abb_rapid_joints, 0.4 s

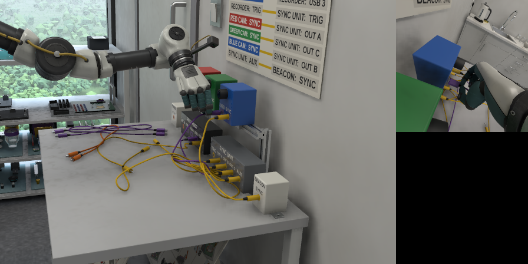R joints 50 35 42 -22 -90 103, 465 -689 158, 14 -22 -97, -59 -80 9, 0, tips 16 38 107, 19 53 109, 7 45 63, -10 43 56, -22 42 51. Torso joints 359. Base. Camera -461 -1366 494, 76 57 -31, 61 -79 3
MoveAbsJ [49.8,35.1,42.1,-21.6,-90.2,103.2], vmax, fine, tool0;
g_MoveTo 0.0;
Set_thumb [15.5,38.2,107.0];
Set_index [19.0,52.5,109.0];
Set_middle [6.8,45.3,62.7];
Set_ring [-10.1,43.2,56.0];
Set_little [-21.7,41.7,51.0];
Set_torso [359.4];
Set_base [0.0,0.0,0.0];

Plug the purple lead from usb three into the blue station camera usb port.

MoveAbsJ [54.5,34.0,35.1,-24.3,-86.7,103.8], vmax, fine, tool0;
Set_thumb [21.5,64.2,86.9];
Set_index [25.0,28.5,87.0];
Set_ring [-10.2,43.4,55.7];
Set_little [-21.1,40.9,51.8];
Set_base [0.1,0.0,0.0];
